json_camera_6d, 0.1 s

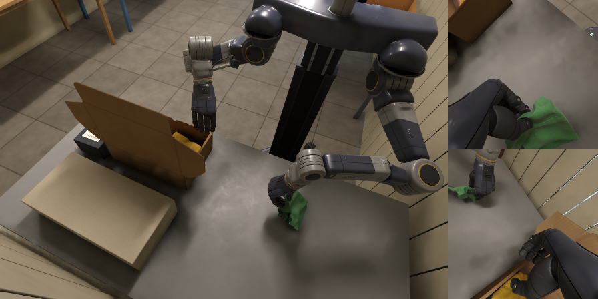R -50 -90 842, -3 59 81, 11 81 -58, 40, tips 15 20 124, 21 74 126, 4 74 125, -13 75 122, -28 77 109. L 212 164 856, 36 68 64, 84 6 -53, 0, tips 14 -36 125, 22 -50 126, 2 -50 126, -12 -47 122, -28 -48 109. Base. Camera 1642, 4 -59 -81
{"right": {"position": [-0.050, -0.090, 0.842], "rotation": [0.993, -0.070, 0.091, 0.111, 0.806, -0.581], "gripper": 0.040, "thumb": [0.015, 0.020, 0.124], "index": [0.021, 0.074, 0.126], "middle": [0.004, 0.074, 0.125], "ring": [-0.013, 0.075, 0.122], "little": [-0.028, 0.077, 0.109]}, "left": {"position": [0.212, 0.164, 0.856], "rotation": [0.403, -0.730, 0.552, 0.843, 0.062, -0.534], "gripper": 0.000, "thumb": [0.014, -0.036, 0.125], "index": [0.022, -0.050, 0.126], "middle": [0.002, -0.050, 0.126], "ring": [-0.012, -0.047, 0.122], "little": [-0.028, -0.048, 0.109]}, "base": [0.000, 0.000, 0.000]}

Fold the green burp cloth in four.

{"right": {"position": [-0.050, -0.090, 0.842], "rotation": [0.993, -0.071, 0.092, 0.111, 0.806, -0.581], "gripper": 0.040, "thumb": [0.015, 0.019, 0.124], "index": [0.021, 0.074, 0.126], "middle": [0.004, 0.074, 0.125], "ring": [-0.013, 0.075, 0.122], "little": [-0.028, 0.077, 0.109]}, "left": {"position": [0.200, 0.166, 0.867], "rotation": [0.403, -0.731, 0.550, 0.838, 0.054, -0.543], "gripper": 0.000, "thumb": [0.020, -0.075, 0.105], "index": [0.019, -0.028, 0.115], "middle": [0.005, -0.040, 0.120], "ring": [-0.012, -0.047, 0.122], "little": [-0.028, -0.048, 0.109]}, "base": [0.000, 0.000, 0.000]}
